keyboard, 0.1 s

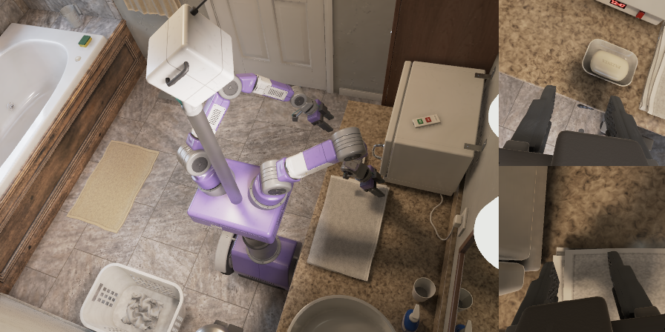R 266 1640 814, 55 83 -9, -16 0 -99, 55. L 80 1507 1083, 57 82 -8, -15 0 -99, 55. Camera 2567, -16 85 51, 98 18 0

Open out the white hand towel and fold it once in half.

R> d3 f5 i1 e1
